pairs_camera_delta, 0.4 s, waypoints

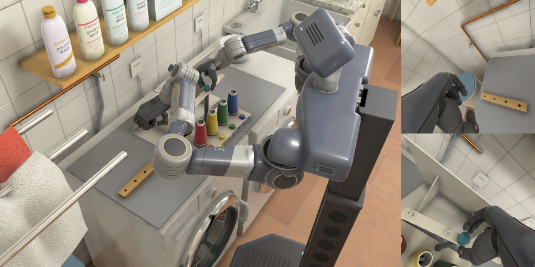R 26 -194 1630, 1 72 69, -80 -41 44, 33, tips 15 23 125, 24 71 126, 6 71 126, -10 41 63, -22 40 57. L -162 -22 1353, 0 72 70, 99 -11 12, 18, tips 17 -24 107, 17 -70 108, 6 -43 74, -10 -40 66, -21 -39 60. Base. Camera 1229, 0 -72 -70

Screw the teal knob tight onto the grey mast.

R: position x=-1 y=+0 z=+1 rotation rx=-0.6 ry=-29.4 rz=-27.8 grip=+1 thumb thumb_x=+0 thumb_y=+0 thumb_z=+0 index index_x=+0 index_y=-1 index_z=+0 middle middle_x=+0 middle_y=+0 middle_z=+0 ring ring_x=+0 ring_y=+0 ring_z=+3 little little_x=+0 little_y=+0 little_z=+1 | L: position x=-1 y=+1 z=+1 rotation rx=+0.0 ry=+0.0 rz=+0.0 grip=+1 thumb thumb_x=+0 thumb_y=+0 thumb_z=+0 index index_x=+0 index_y=-1 index_z=-1 middle middle_x=+0 middle_y=+0 middle_z=-1 ring ring_x=+0 ring_y=+0 ring_z=-1 little little_x=+0 little_y=+0 little_z=+0 | base forward=+0 left=+0 turn_left=+0.0
